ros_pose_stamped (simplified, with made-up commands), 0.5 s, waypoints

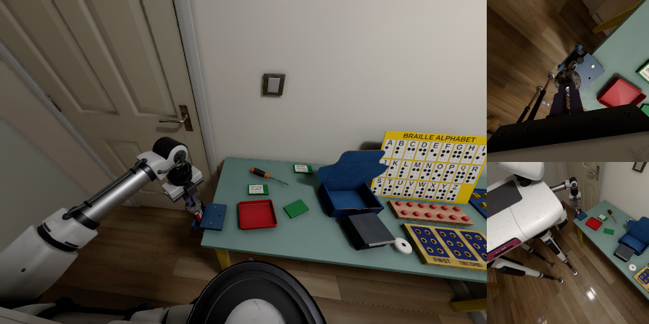R 527 247 160, 0 0 -100, 85 -52 0, 7. Base. Camera 251 14 654, 70 12 -70, 17 -99 0
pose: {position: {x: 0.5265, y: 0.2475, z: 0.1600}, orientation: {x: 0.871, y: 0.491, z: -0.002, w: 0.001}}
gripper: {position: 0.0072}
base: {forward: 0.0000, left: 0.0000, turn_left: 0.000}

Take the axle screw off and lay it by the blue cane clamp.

pose: {position: {x: 0.5264, y: 0.2475, z: 0.1600}, orientation: {x: 0.478, y: 0.879, z: -0.001, w: 0.002}}
gripper: {position: 0.0000}
base: {forward: -0.0001, left: 0.0002, turn_left: 0.000}
